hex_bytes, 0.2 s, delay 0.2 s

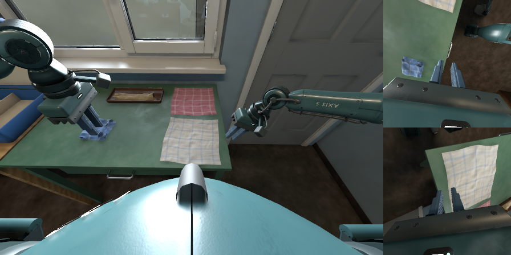R 160 437 325, -43 90 -1, -90 -43 0, 20. L -272 292 248, 1 100 -1, 1 -1 -100, 20. Base. Head 0 50. Camera 1268, 0 76 65, 100 0 0

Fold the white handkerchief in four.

7F480680280E7FF7E0D058147ED806800800800D18800806800800800
